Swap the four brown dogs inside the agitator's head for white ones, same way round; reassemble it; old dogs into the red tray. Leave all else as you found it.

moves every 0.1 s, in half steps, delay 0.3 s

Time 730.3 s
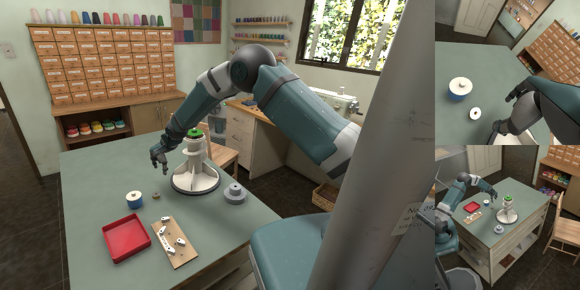C528 R447616443499600500429499570031t515515625i515578626m506544574e521512376

R568386558499514497500
R569384559498514499500
R570400557500516500500
R569426556500514500500
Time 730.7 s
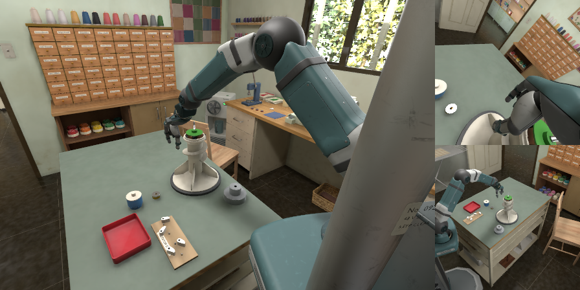C528 R460592454500600500436500577031t515515625i515578626m506544574e532501374

R558456550500512500500
R542482537500508500500
R527496522500506500500
hold
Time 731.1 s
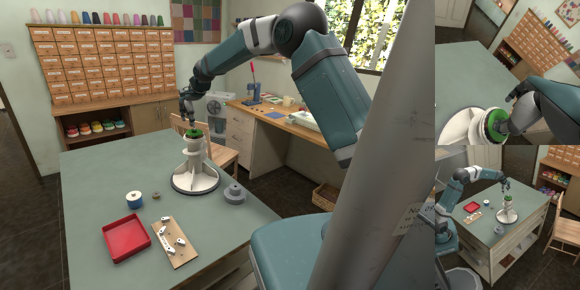C528 R473576465500600500444500583031t515515625i515578626m506544574e540497374

hold
hold
hold
hold
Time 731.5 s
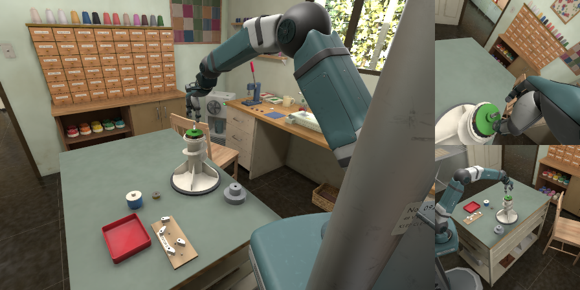C528 R476576468500600500446500584031t515515625i515578626m506544574e541497374

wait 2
R500514500t500506500i500494500
R500530500
R500550500
R500560500t500504499i500495499
R500552500t500502500i500499500
R500536500
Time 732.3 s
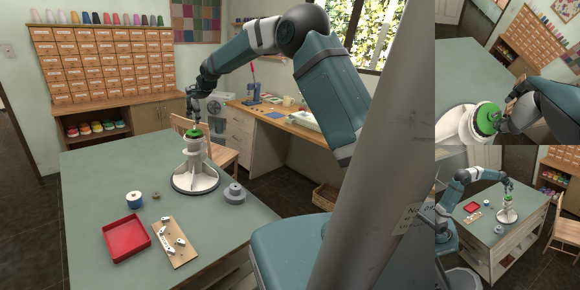C528 R476580468500600500446500584023t515520625i515573626m506544574e540498376

R500518500i500501500
hold
hold
hold
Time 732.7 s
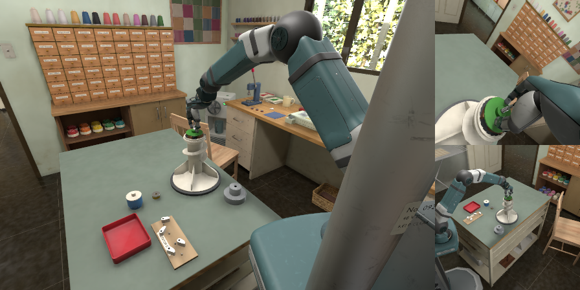C528 R476589468500600500446500584020t515522625i515571626m506544574e539501378

hold
Rt500506500i500495500
hold
Rt500506500i500495500
Rt500506500i500495500
Rt500506500i500495500
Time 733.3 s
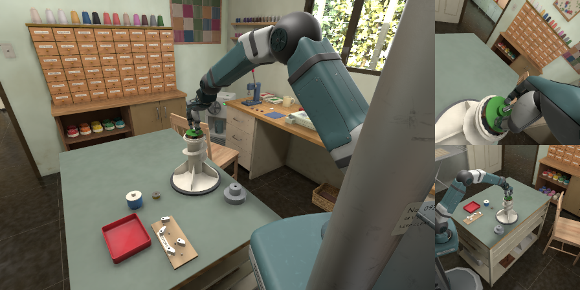C528 R476589468500600500446500584017t515525625i515570625m506544574e539501378

Rt500500499i500495500
Rt500503499i500498500
Rt500507498i500495498m500500498
Rt501510498i501494498m500500497
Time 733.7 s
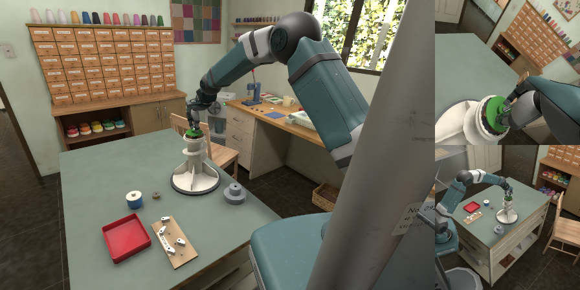C528 R476589468500600500446500584010t515529625i515565626m506544574e539501378

R502502501m500500497
Rm500500497
Rm500500497
R502496501t500508498i501494498m500500497
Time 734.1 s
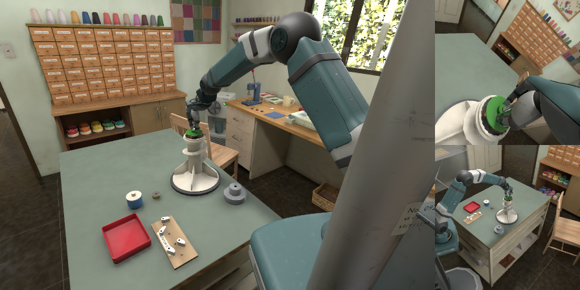C528 R476589468500600500446500584009t515530625i515564625m507544572e539501378

R502488501
R500476500m500500497
R500464500
R500452500m500500497
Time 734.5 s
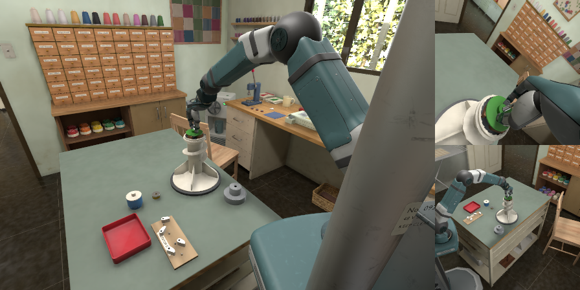C528 R477589468500600500446500584009t515530625i516564625m507544569e539500377

R499440502
R500442500
R500456500
R502474501
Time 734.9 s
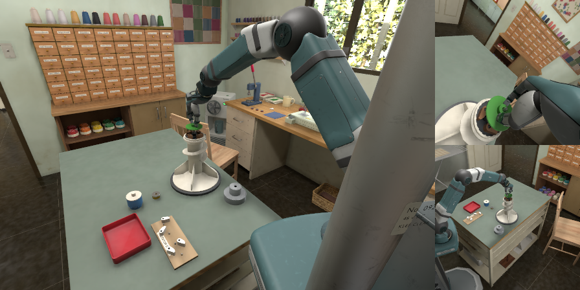C528 R476580468500600500446500584009t515530624i516564625m507544566e540498375

R500488500
hold
hold
hold
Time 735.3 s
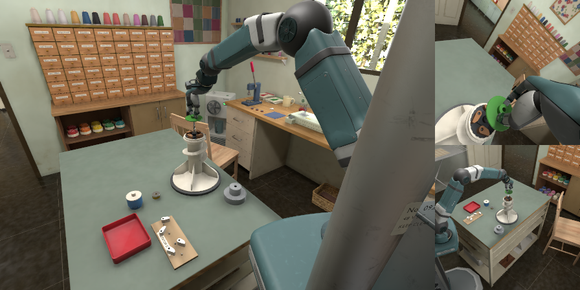C528 R477573468500600500446500584009t515531624i516564625m507544565e541497374

R500500500
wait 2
R506498487500498500500t502507498m500501499
R514498471
R525502443500498500500
R534512419500496500500
R540538400
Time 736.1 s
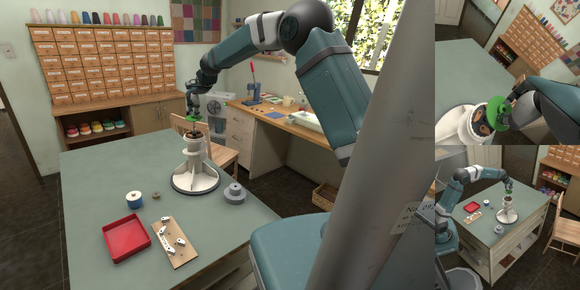C528 R478573465500600500446500584009t515531624i516564625m507545565e542495372

R545566395500496500500
R541596404498496499500
R535614417498496499500
R530624426498496499500
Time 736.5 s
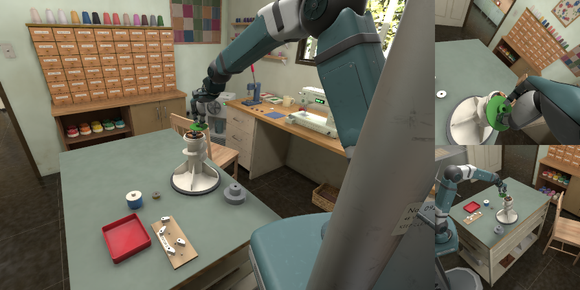C528 R485580447500600501444499583009t515531624i516564625m507545564e549486360

R529626429
R529626429498496499500
R529626429498496499500
R526626435500496500500
